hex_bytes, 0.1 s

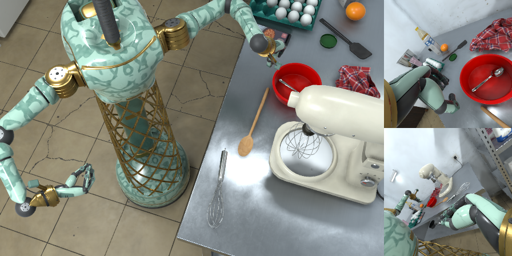R -345 1163 449, 39 5 92, 88 26 -39, 0, tips 11 34 104, 18 40 105, 3 41 105. L 246 1216 855, 4 100 -4, -65 0 -76, 14, tips 14 -21 90, 15 -58 91, 5 -37 62. Camera 2273, -3 90 44, 100 3 0

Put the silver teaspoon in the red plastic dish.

done
